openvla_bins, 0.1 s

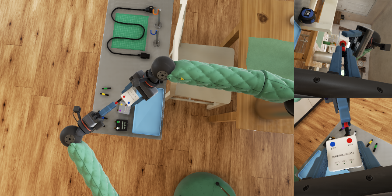R -73 -2 817, -63 50 59, -61 -79 1, 57. L -144 31 814, 79 -60 12, 4 -14 -99, 7. Camera 1028, -1 -15 -99

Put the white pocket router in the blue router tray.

128 128 128 128 128 128 110 128 128 128 128 128 128 52
